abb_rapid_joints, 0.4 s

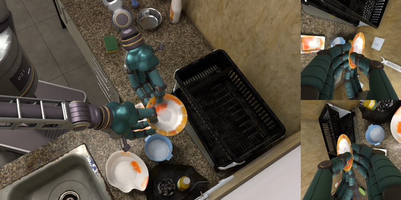R joints 24 32 24 110 136 -3 -3, 840 -154 325, 62 36 -70, -59 -36 -72, 0, tips 0 -13 231, 37 13 235, 0 12 234, -37 7 233. L joints 2 38 13 105 24 4 124, 841 -46 329, 53 -49 -69, 62 -34 71, 0, tips 0 11 231, 37 -10 234, 0 -13 235, -37 -12 234. Torso joints 228. Camera 875 -544 1459, -5 39 -92, 97 23 5
T_ROB_R: MoveAbsJ [24.2,31.7,23.9,110.4,135.8,-2.6,-2.6], vmax, fine, tool0;
T_ROB_R: g_MoveTo 0.0;
T_ROB_R: Set_thumb [0.0,-12.5,231.0];
T_ROB_R: Set_index [36.8,12.6,234.7];
T_ROB_R: Set_middle [0.0,12.4,234.4];
T_ROB_R: Set_ring [-36.8,7.4,233.4];
T_ROB_L: MoveAbsJ [2.0,37.8,13.3,105.1,24.0,4.0,123.6], vmax, fine, tool0;
T_ROB_L: g_MoveTo 0.0;
T_ROB_L: Set_thumb [0.0,11.3,230.6];
T_ROB_L: Set_index [36.8,-10.3,233.9];
T_ROB_L: Set_middle [0.0,-13.5,234.6];
T_ROB_L: Set_ring [-36.8,-11.9,234.0];
Set_torso [228.3];

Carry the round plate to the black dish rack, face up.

T_ROB_R: MoveAbsJ [16.0,38.4,20.7,95.8,135.5,-9.3,-0.7], vmax, fine, tool0;
T_ROB_R: Set_thumb [0.0,12.5,218.0];
T_ROB_R: Set_index [36.9,-3.3,227.5];
T_ROB_R: Set_middle [0.0,-3.7,227.4];
T_ROB_R: Set_ring [-36.9,-2.0,229.9];
T_ROB_L: MoveAbsJ [-3.0,42.5,6.2,91.3,18.2,9.9,132.3], vmax, fine, tool0;
T_ROB_L: Set_thumb [0.0,-12.7,218.6];
T_ROB_L: Set_index [36.9,1.5,227.9];
T_ROB_L: Set_middle [0.0,2.5,228.4];
T_ROB_L: Set_ring [-36.9,3.1,227.0];
